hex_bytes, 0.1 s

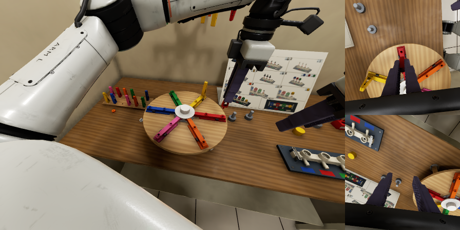R 292 209 175, 8 93 36, -99 13 -10, 50. L 184 231 307, -1 100 0, -21 0 -98, 11. Base. Head 28 46. Camera 444, 0 72 70, 100 0 0

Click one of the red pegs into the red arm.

8008008008008008009C981C80987C7E97F37F6FFF800800800800800
